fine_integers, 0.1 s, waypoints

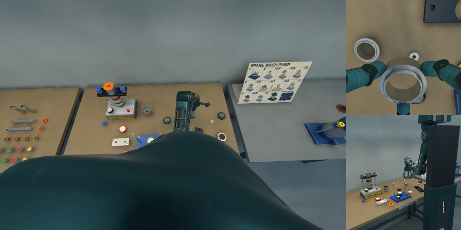R 494 30 137, 0 -1 -100, -89 45 -1, 52, tips 0 -34 152, 29 17 152, -29 17 152. Base. Camera 90 18 868, 43 13 -89, 29 -96 0
49417,3030,13722,-16477,26743,-123,5156,0,-3444,15225,2924,1688,15236,-2948,1702,15243,0,0,0

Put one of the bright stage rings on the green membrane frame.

44396,8079,17388,-18646,25326,-76,3709,0,-2371,14889,1433,851,14716,-1456,865,14717,-58,-1,1
